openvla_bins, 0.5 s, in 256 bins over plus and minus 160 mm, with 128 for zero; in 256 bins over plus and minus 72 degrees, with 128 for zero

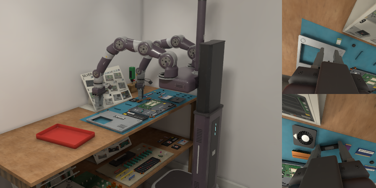R 0 22 2519, 1 96 29, 21 -29 93, 59. L -294 70 2117, -1 95 30, 48 -26 84, 34. Base. Camera 785, 0 -95 -30

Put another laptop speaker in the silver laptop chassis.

135 102 87 128 133 130 143 128 128 128 128 128 128 92 128 128 128
